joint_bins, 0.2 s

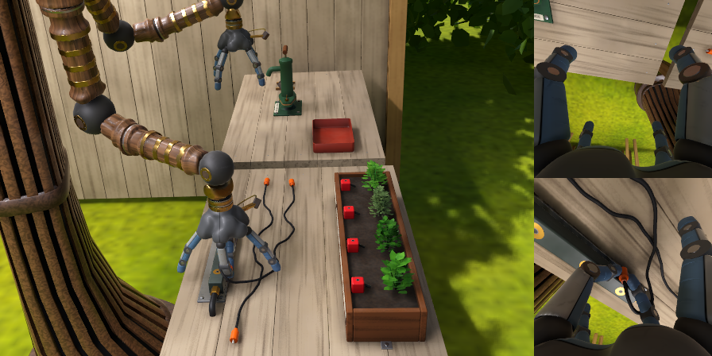R joints 88 -17 -36 101 -9 -86 58, 362 -464 840, 1 0 -100, -35 -94 0, 13, tips 0 -16 179, 121 0 175, 5 16 179, -121 0 174. L joints 67 32 -73 102 32 -109 140, 611 368 1065, 0 0 -100, 57 -82 0, 195, tips 0 110 179, 110 0 179, 0 -110 179, -110 0 179. Torso joints 646. Base. Camera 160 -1708 1731, 22 86 -46, 96 -28 -6

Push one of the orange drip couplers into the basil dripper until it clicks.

128 128 128 128 128 128 128 0 128 128 128 128 128 128 128 128 128 128 128 128 128 128 128 128 128 128 128 255 128 128 128 128 128 128 128 128 128 128 128 128 128 128 128 128
